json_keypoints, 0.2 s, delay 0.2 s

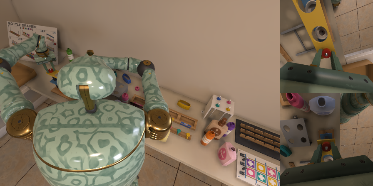R 414 68 185, 0 0 -100, -94 35 0, 29. L 585 385 185, 0 0 -100, -48 87 0, 29. Base. Camera -258 -113 902, 67 -9 -74, -5 -100 8
{"right": {"points": [413.7, 68.2, 304.8, 436.5, 59.1, 184.9, 390.8, 76.3, 184.8]}, "left": {"points": [585.1, 385.0, 305.2, 573.6, 406.3, 185.2, 597.2, 363.8, 185.2]}, "base": [0.0, 0.0, 0.000]}

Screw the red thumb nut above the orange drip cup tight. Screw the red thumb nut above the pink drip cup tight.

{"right": {"points": [413.5, 68.0, 303.3, 443.3, 56.4, 183.4, 383.5, 78.4, 183.3]}, "left": {"points": [586.4, 383.7, 306.2, 571.2, 411.3, 186.2, 602.3, 355.9, 186.3]}}
